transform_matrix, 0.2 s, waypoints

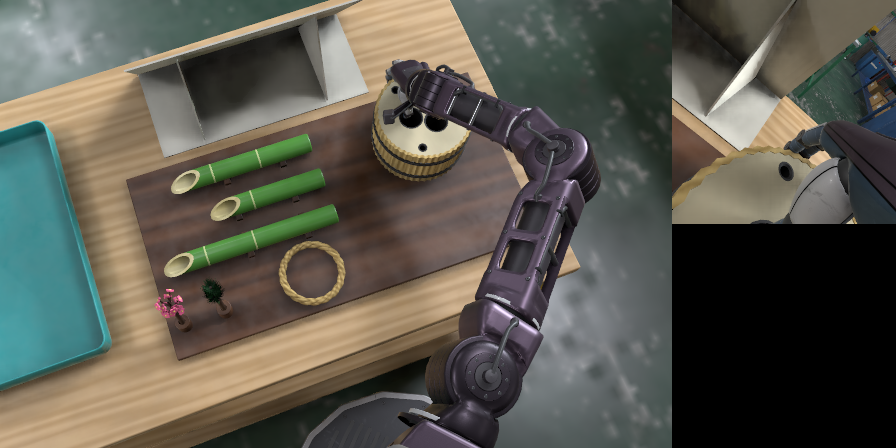R 353 -633 109, 0 0 -100, 70 -72 0, 61, tips 13 4 104, 20 75 105, 6 80 105, -8 34 54, -18 33 49. Base. Camera 174 10 1354, 13 -28 -95, -89 -45 1
matrix: 0.716 0.698 0.000 0.353 0.698 -0.716 0.001 -0.633 0.000 -0.001 -1.000 0.109; gripper: 0.061; thumb: 0.013 0.004 0.104; index: 0.020 0.075 0.105; middle: 0.006 0.080 0.105; ring: -0.008 0.034 0.054; little: -0.018 0.033 0.049
base: 0.000 0.000 0.000

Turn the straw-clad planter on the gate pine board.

matrix: 0.751 0.660 0.000 0.351 0.660 -0.751 0.002 -0.636 0.001 -0.001 -1.000 0.111; gripper: 0.046; thumb: 0.015 0.040 0.097; index: 0.018 0.056 0.103; middle: 0.004 0.061 0.103; ring: -0.009 0.034 0.052; little: -0.017 0.033 0.048
